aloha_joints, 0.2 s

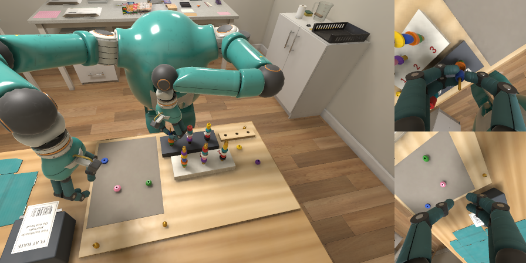R joints 125 75 -86 87 107 -92 66, 560 -282 173, 0 0 -100, 89 -46 0, 22, tips 0 -21 146, 12 19 147, -12 19 147. L joints 116 32 -70 110 -86 94 -32, 373 -49 90, 1 1 -100, -71 -71 -2, 6, tips 0 14 130, 12 -10 131, -12 -8 130. Torso joints 384. Base. Camera 840 -95 622, -65 20 -74, 24 97 5
[2.029, 0.563, -1.229, 1.922, -1.508, 1.643, -0.551, 0.05, 0.000, 0.014, 0.130, 0.012, -0.010, 0.131, -0.012, -0.008, 0.130, 2.181, 1.317, -1.504, 1.526, 1.866, -1.614, 1.159, 0.18, 0.000, -0.021, 0.146, 0.012, 0.019, 0.147, -0.012, 0.019, 0.147, 0.384, 0.000, 0.000, 0.000]

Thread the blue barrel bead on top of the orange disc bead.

[2.004, 0.557, -1.251, 1.928, -1.542, 1.624, -0.549, 0.02, 0.000, 0.013, 0.129, 0.012, -0.007, 0.129, -0.012, -0.008, 0.130, 2.181, 1.317, -1.504, 1.526, 1.866, -1.614, 1.159, 0.18, 0.000, -0.020, 0.146, 0.012, 0.019, 0.147, -0.012, 0.019, 0.147, 0.384, 0.000, 0.000, 0.000]
